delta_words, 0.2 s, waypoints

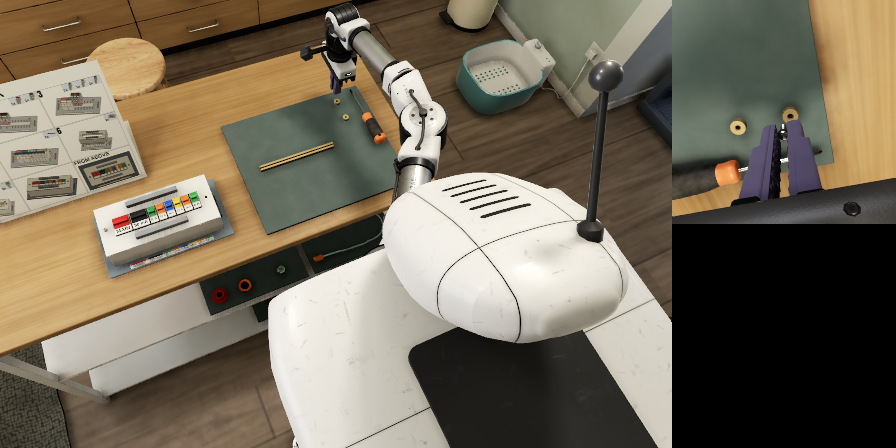R 77 1035 922, 0 100 0, -41 0 91, 8. Base. Camera 1118, 7 89 44, 100 -8 0

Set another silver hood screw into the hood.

R left 28 up 39 near 32 tipaway 0 close 8 B500500500
